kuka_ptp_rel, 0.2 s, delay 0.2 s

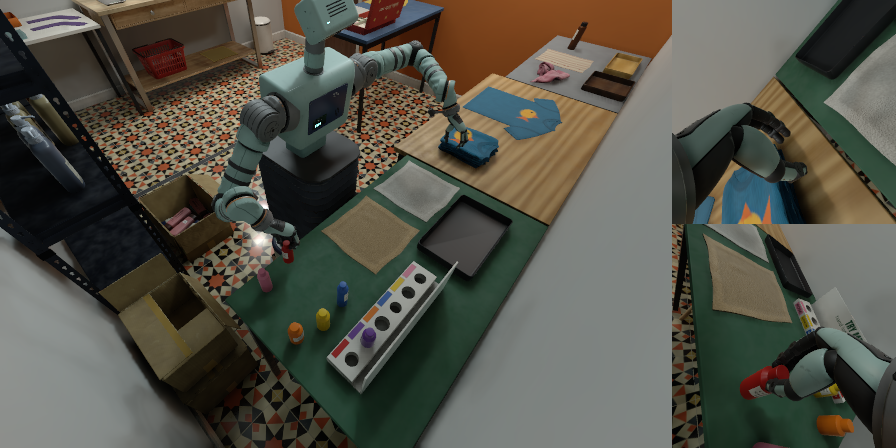R joints -1 35 42 129 123 -133 19, 316 -406 116, -1 0 -100, 80 60 -1, 14, tips 12 24 105, 18 50 106, 3 51 105. L joints 9 89 -7 125 78 -67 64, 440 378 126, 0 0 -100, -100 0 0, 39, tips 13 -14 104, 18 -65 105, 4 -65 105. Torso joints 227. Base. Camera 777 -708 848, -42 48 -77, 74 67 1

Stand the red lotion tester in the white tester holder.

R: PTP_REL {A1 7.13, A2 2.73, A3 -3.56, A4 -6.51, A5 -4.39, A6 0.61, A7 1.71}
R: GRIP(0.0)
L: PTP_REL {A1 -0.33, A2 0.20, A3 0.32, A4 0.14, A5 0.02, A6 0.15, A7 0.06}
L: GRIP(39.4)
